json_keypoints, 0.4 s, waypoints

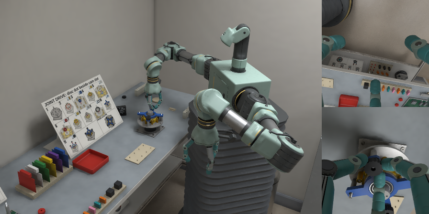R 336 -335 116, 0 0 -100, -40 92 0, 21, tips 0 -21 146, 10 12 146, -12 15 146. L 328 392 268, 0 0 -100, 1 100 0, 92, tips 0 54 147, 47 -27 147, -46 -27 146. Base. Camera 731 1304 1004, -23 -85 -47, -97 25 1
{"right": {"points": [336.1, -334.7, 235.9, 344.3, -353.2, 115.9, 327.9, -315.9, 115.9], "thumb": [0.0, -20.7, 146.4], "index": [10.2, 11.5, 145.9], "middle": [-11.9, 14.7, 146.1]}, "left": {"points": [327.6, 392.3, 387.9, 327.8, 448.1, 267.9, 327.2, 336.5, 267.8], "thumb": [0.0, 53.7, 147.1], "index": [46.8, -27.2, 146.8], "middle": [-46.4, -26.8, 146.4]}, "base": [0.0, 0.0, 0.000]}

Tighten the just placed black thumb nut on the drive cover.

{"right": {"points": [336.4, -336.1, 236.0, 337.0, -348.9, 116.0, 335.3, -323.3, 116.0], "thumb": [0.0, -6.2, 140.2], "index": [-9.7, 2.1, 132.9], "middle": [3.3, -2.6, 135.1]}, "left": {"points": [327.4, 392.0, 388.0, 327.6, 448.0, 268.1, 327.0, 336.3, 268.0], "thumb": [0.0, 53.8, 147.1], "index": [46.5, -26.9, 146.8], "middle": [-46.7, -26.9, 146.4]}}
